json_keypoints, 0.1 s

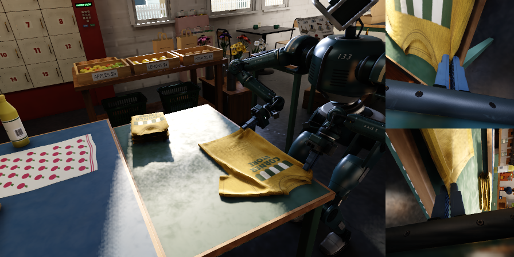R 380 -192 24, 92 0 -40, 40 -2 92, 5. L 371 182 27, 54 0 -84, -84 1 -54, 5. Base. Camera 1036 695 618, -35 -81 -47, -90 43 -7
{"right": {"points": [269.6, -191.6, 71.4, 374.8, -191.8, 12.4, 384.7, -192.2, 35.2]}, "left": {"points": [306.0, 181.7, 127.6, 360.6, 181.9, 20.1, 381.2, 181.8, 33.3]}, "base": [0.0, 0.0, 0.000]}

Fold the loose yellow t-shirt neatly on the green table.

{"right": {"points": [269.7, -191.2, 73.2, 372.8, -191.8, 9.3, 386.7, -192.1, 41.3]}, "left": {"points": [306.1, 181.7, 127.7, 362.5, 182.0, 21.3, 379.3, 181.9, 32.1]}}
